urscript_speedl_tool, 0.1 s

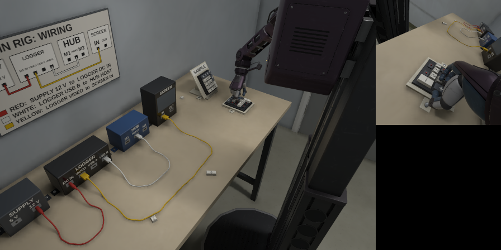R 265 702 1080, 26 96 -5, -61 12 -79, 15, tips 14 20 91, 15 58 88, 5 36 62, -9 34 55, -18 33 50. Base. Camera 730, 0 63 78, 100 0 0

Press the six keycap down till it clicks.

speedl(in_tool([0.000, 0.000, 0.000, 0.00, 0.00, 0.00]), a=5)
rq_move(203)
set_thumb([0.000, 0.000, 0.000])
set_index([-0.003, 0.008, 0.016])
set_middle([0.000, 0.000, 0.000])
set_ring([0.000, 0.000, 0.000])
set_little([0.000, 0.000, 0.000])
set_base([0.000, 0.000, 0.00])
